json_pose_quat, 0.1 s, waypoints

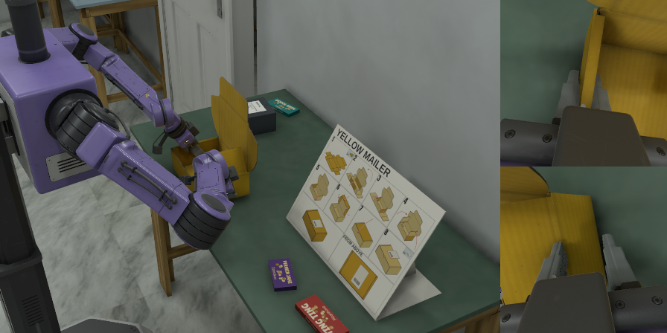R 464 -108 81, 49 47 -73, -14 -79 -60, 46. L 516 148 25, 52 -10 -85, -16 -99 2, 13. Base. Camera -230 -1333 1091, 44 70 -56, 84 -54 -1
{"right": {"position": [0.464, -0.108, 0.081], "rotation": [0.290, -0.919, 0.149, -0.222], "gripper": 0.046}, "left": {"position": [0.516, 0.148, 0.025], "rotation": [0.030, 0.958, -0.073, 0.276], "gripper": 0.013}, "base": [0.000, 0.000, 0.000]}

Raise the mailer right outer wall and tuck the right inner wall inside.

{"right": {"position": [0.471, -0.085, 0.075], "rotation": [0.198, -0.934, 0.141, -0.261], "gripper": 0.050}, "left": {"position": [0.513, 0.133, 0.021], "rotation": [0.027, 0.953, -0.084, 0.290], "gripper": 0.007}}
